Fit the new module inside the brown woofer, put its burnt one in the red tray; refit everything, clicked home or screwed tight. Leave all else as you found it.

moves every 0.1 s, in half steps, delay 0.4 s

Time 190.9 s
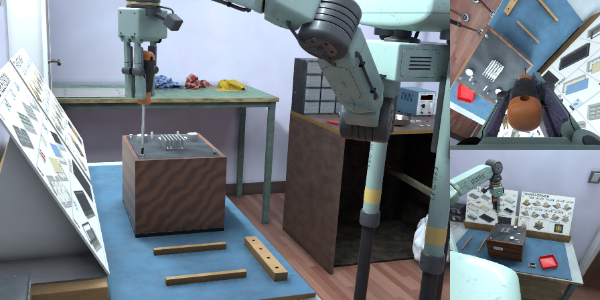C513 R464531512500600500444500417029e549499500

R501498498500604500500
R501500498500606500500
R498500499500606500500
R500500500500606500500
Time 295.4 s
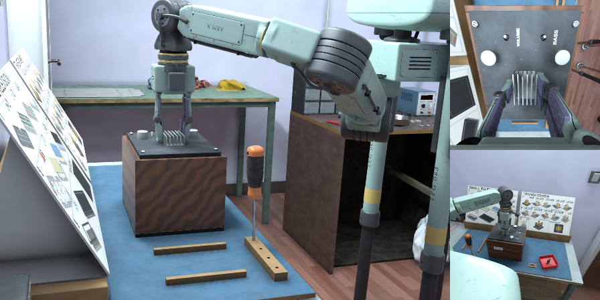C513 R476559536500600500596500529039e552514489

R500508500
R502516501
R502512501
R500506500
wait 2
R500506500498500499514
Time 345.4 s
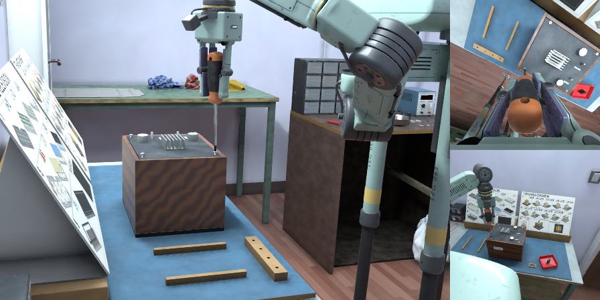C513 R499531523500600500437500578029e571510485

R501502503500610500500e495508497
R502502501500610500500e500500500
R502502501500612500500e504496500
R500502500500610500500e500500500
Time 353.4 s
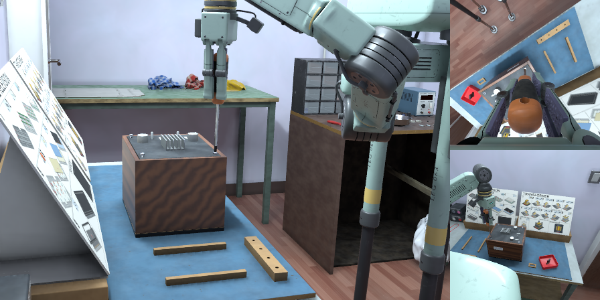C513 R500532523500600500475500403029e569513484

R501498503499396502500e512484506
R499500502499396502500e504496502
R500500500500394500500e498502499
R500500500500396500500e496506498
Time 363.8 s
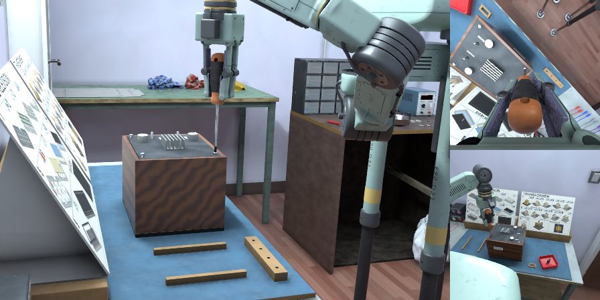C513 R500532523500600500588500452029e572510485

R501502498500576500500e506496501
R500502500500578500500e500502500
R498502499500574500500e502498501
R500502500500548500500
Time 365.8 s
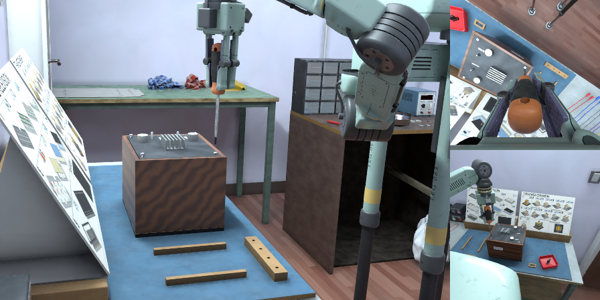C513 R500527523500600500581500441029e574504488

R487500547502392501500e474490511
R487500552502392501500e467494512
R485500555500390500500e461496514
R482500556500390500500e456496516
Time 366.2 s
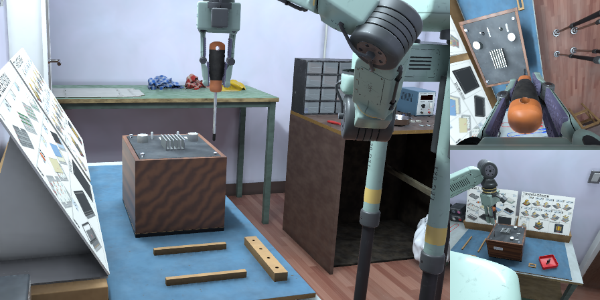C513 R498527530500600500598500519029e571502490

R480498557500390500500e450502515
R478500556500388500500e448504518
R477500553500390500500e451502520
R479500550499388502500e455500522
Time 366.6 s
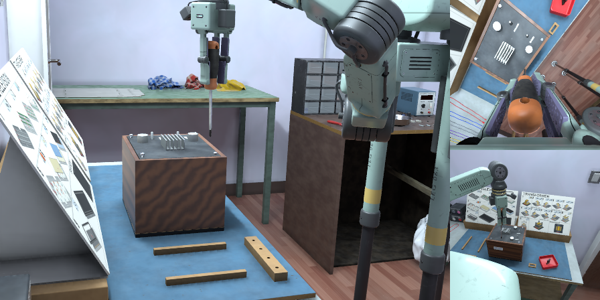C513 R495527542500600500555500584029e565500493

R481500546499390502500e459502519
R481500542502388501500e459506519
R482500536502388501500e464506517
R488500528500390500500e475502514
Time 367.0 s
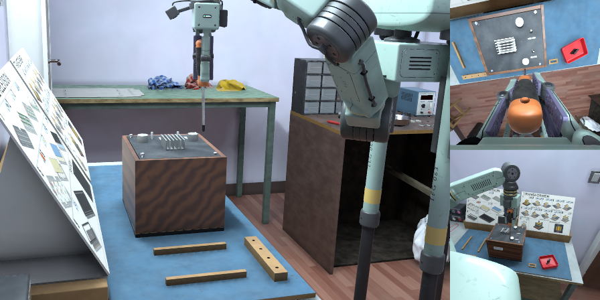C513 R491527554500600500477500597029e554500497

R492500520500390500500e486494513
R496500512500392500500e496494507
R500500504500398500500e511484506
R500500500500434500500
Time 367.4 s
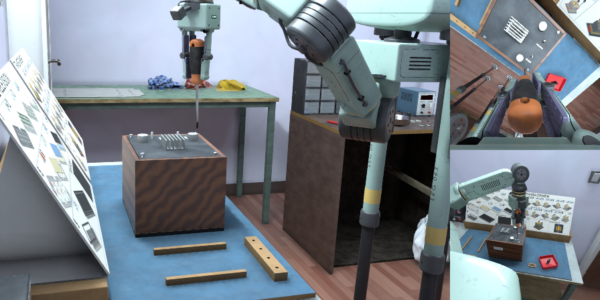C513 R487527562500600500413500549029e545500501

R500500500500474500500
R500500500
hold
R500500500500498500500
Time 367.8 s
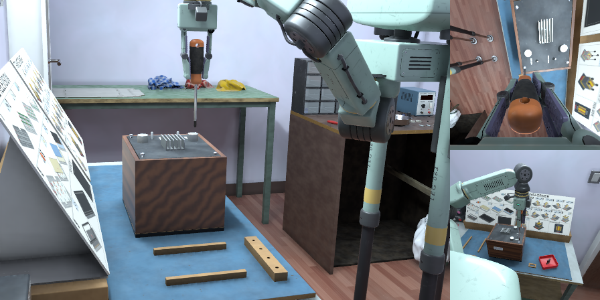C513 R486527564500600500403500474029e545497504

R500508500500484500500e501502498
R501516498500472500500e505504496
R501520498500480500500e503504495
R500516500500500500500e498508495
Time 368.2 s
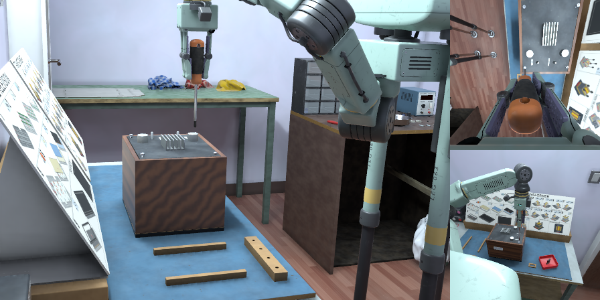C513 R486527564500600500404500472029e546497504

R499508502500544500500e480526490
R497502501500588500500
R497502501500610500500
R499502502502608501500
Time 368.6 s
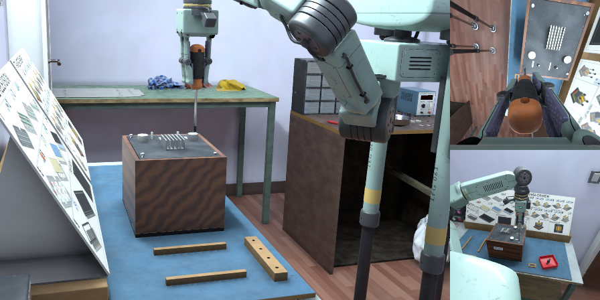C513 R487531564500600500409500459029e546498503

R499502502502610501500e471538496
R499502502501612498500e483522498
R499502502501612498500e494510499
R499502502502612501500e498504499
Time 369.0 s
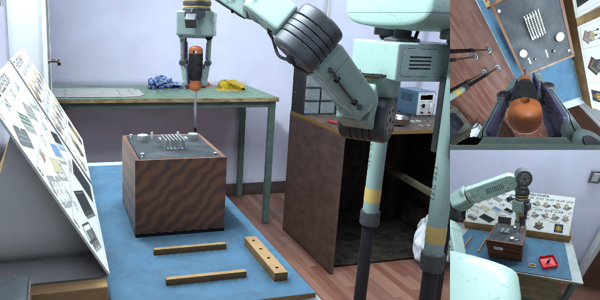C513 R486531565500600499405500530029e538507501

R502502501503612499500e498504499
R502502501501612498500e500502500
R502502501500610500500e504496500
R502502501500610500500e498504499
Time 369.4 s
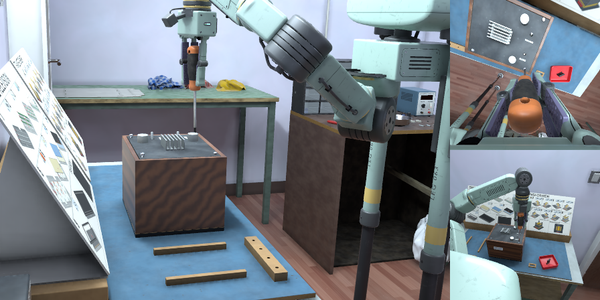C513 R486531565500600499448501585029e536510501

R502502501501612498500e496506500
R502502501501612498500e500498500
R502502501500610500500e505494498
R503502499500610500500e503498499
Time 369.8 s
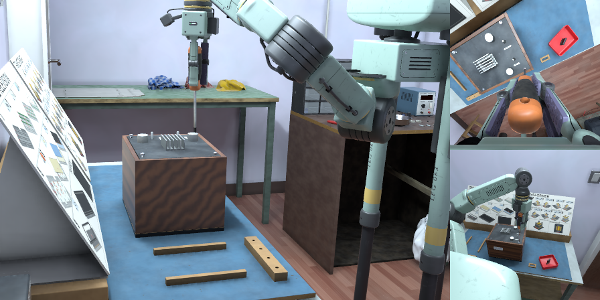C513 R486531565499600500528500596029e536510501

R501502498500612500500e500502500
R501502498498612499500e498504499
R501502498498610499500e497502501
R501502498500612500500e498502499
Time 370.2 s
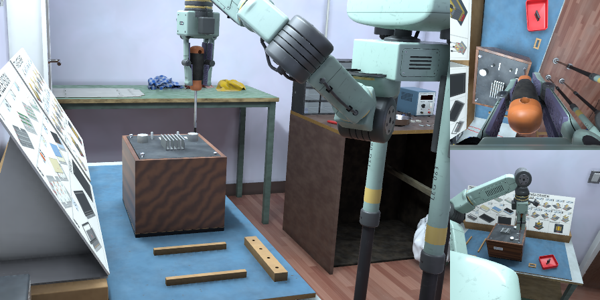C513 R487531565499600500589501546029e536510501

R501502498500610500500e503498499
R501502498500610500500e504494500
R499502497498612499500e502498501
R499502497500614500500e500500500
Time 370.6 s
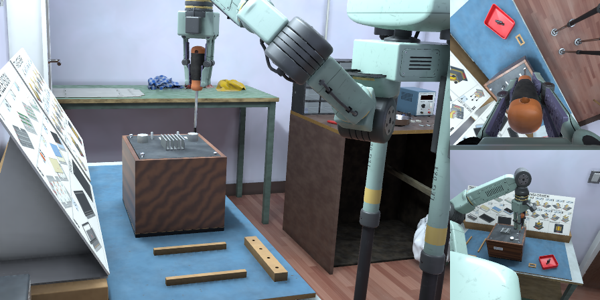C513 R487531565500600501590501456029e536511501

R499502497500612500500e488514501
R498502499500612500500e487516500
R498502499500610500500e492506503
R498502499500604500500e500500500
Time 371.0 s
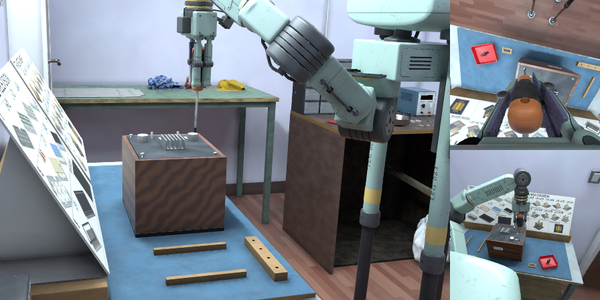C513 R487531565500600501529501404029e537510500

R498502499500568500500
R500502500500526500500
hold
hold
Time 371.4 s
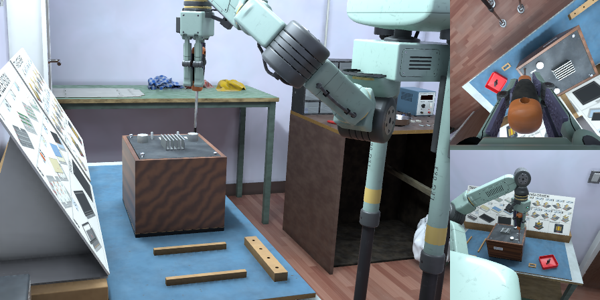C513 R487531564500600500452500412029e535512501

R498498499500492500500
R498494499500488500500
R500492500500486500500
R502490501499478502500
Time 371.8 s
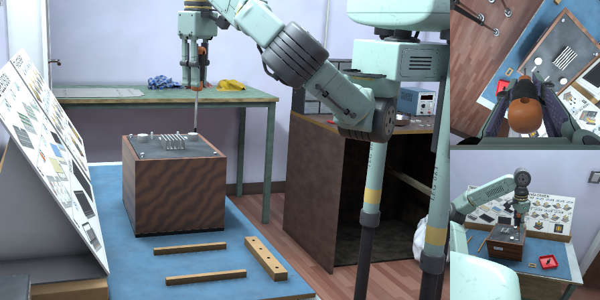C513 R487531564500600500442500419029e534513501

R502494501499448502500e524468501
R502498501500414500500
R502498501500398500500
R500498500502396501500e531464505
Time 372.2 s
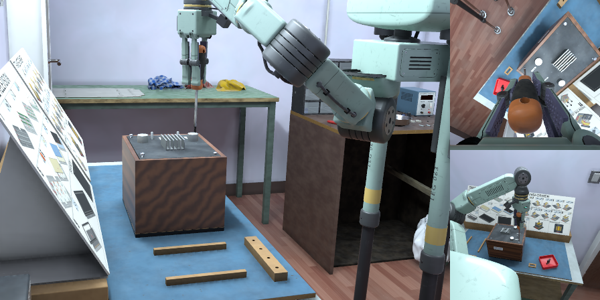C513 R487530564500600500449500414029e535512501

R499500502502394501500e519480503
R501500503500396500500e504496502
R501500503500394500500e496504500
R499500502500394500500e494506499
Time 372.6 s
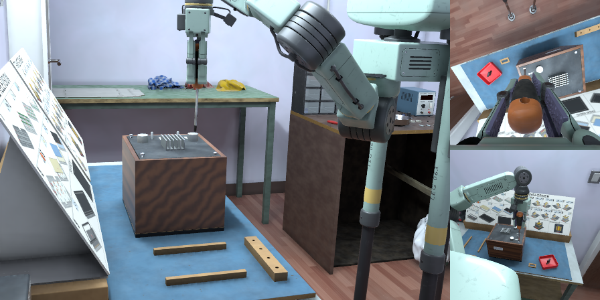C513 R487530565500600500509500400029e541504501

R499500502500396500500e497502501
R499500502500398500500e501498503
R499498502500394500500e502496501
R500498500500394500500e502496501
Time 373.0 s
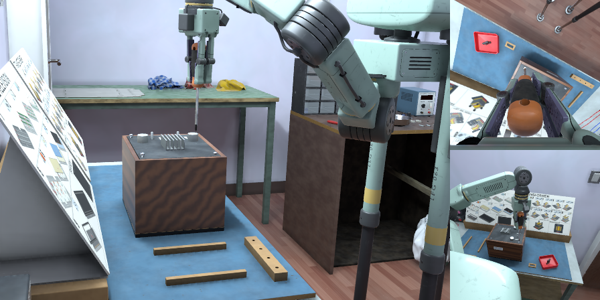C513 R487530565500600500576500435029e543502502

R498500499500394500500e502498501
R497500501500396500500e497504501
R497500501500394500500e494506499
R500500500500396500500e497500501
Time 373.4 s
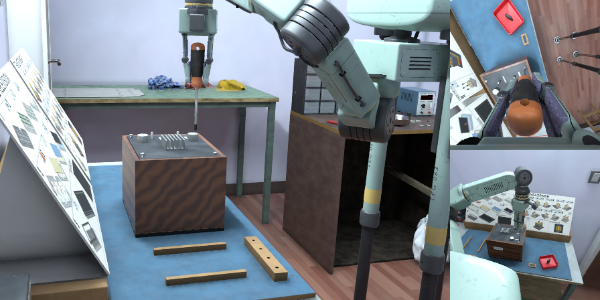C513 R487530565500600500600500507029e543501502

R500500500500396500500e500498500
R498498499500392500500e502498501
R498500499500396500500e502496501
R498500499500394500500e502498501
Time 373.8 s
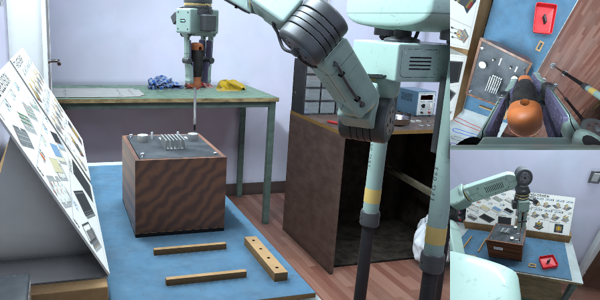C513 R486530565500600500560500580029e542502502

R501500498500394500500e498504499
R501498498500394500500e494506499
R499498497500396500500e502496501
R498500499498400499500e502498501
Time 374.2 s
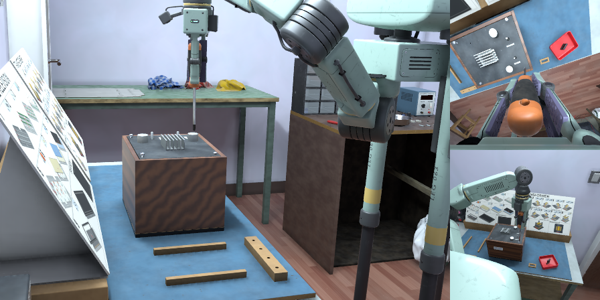C513 R486530565500600500496500600029e543501503

R500502500498428499500e500502500
R500504500500460500500
R500508500500476500500
R503508499500492500500
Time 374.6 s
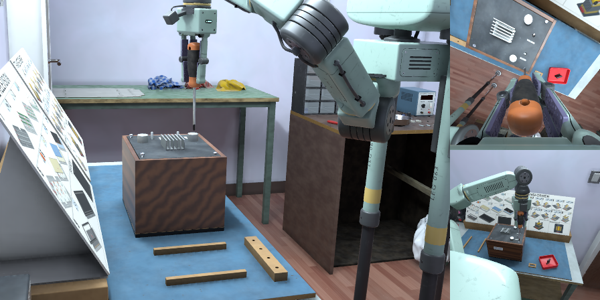C513 R486530565500600500421500561029e543501502

R500506500500538500500
R499502502500584500500
R497502501500606500500e467540494
R499502502500608500500
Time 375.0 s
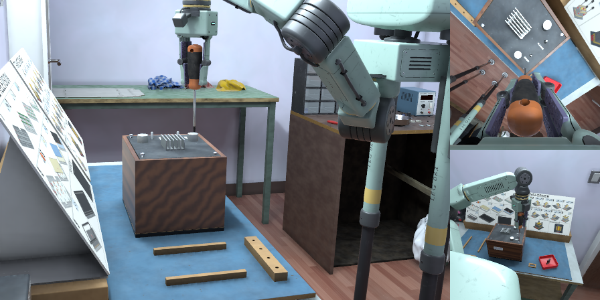C513 R486531565500600500410501544029e543501502

R499502502501610503500e479530496
R499502502501610503500e492514498
R500500500502612501500e501502498
R499500502502610501500e505496498
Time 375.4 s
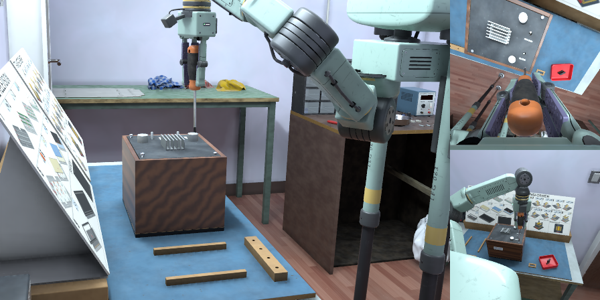C513 R486531565501600500451501587029e538507502

R500500500502610501500e499504497
R502500501502610501500e497508496
R502502501502612501500e504500497
R502502501502612501500e508494497
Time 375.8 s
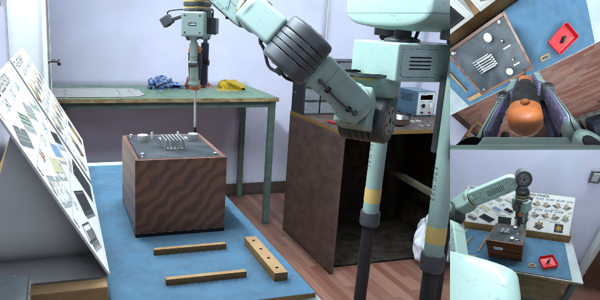C513 R486531565501600500530500595029e535510501

R502502501500608500500e504500497
R502502501501612498500e499504497
R500500500501612498500e499506497
R500500500503612499500e499506497
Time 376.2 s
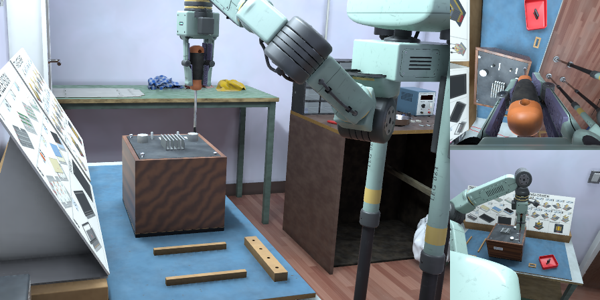C513 R487531565500600499590501544029e536510501

R501500498501610498500e499506497
R503500499501612498500e504498497
R501500498501610498500e505496498
R501500498501610498500e502498501
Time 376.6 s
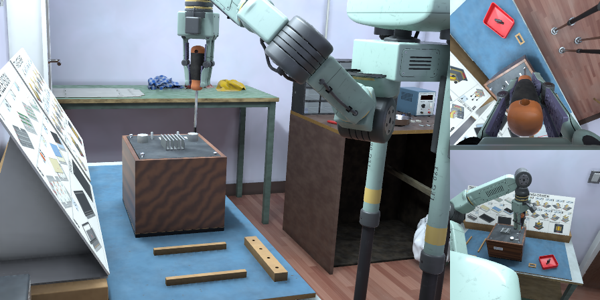C513 R487531565499600499594500465029e536510501

R501500498499612497500e497502501
R500500500499612497500e497502501
R500500500499612497500e490508502
R501502498499602497500e487514503
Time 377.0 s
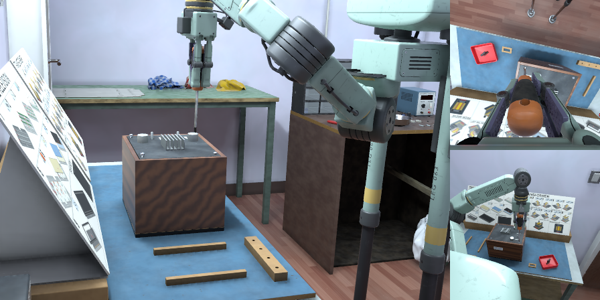C513 R487531565499600500538501408029e537510500

R501502498498566499500
R501502498498526499500
hold
hold
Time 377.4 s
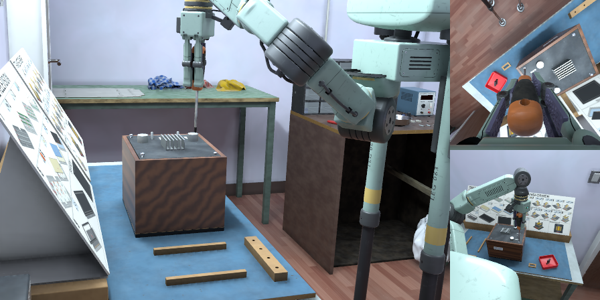C513 R487531565500600501459500409029e536511500

R499494497e503488504
R501486498499494497500e508478506
R500482500500476500500
R501482503500452500500
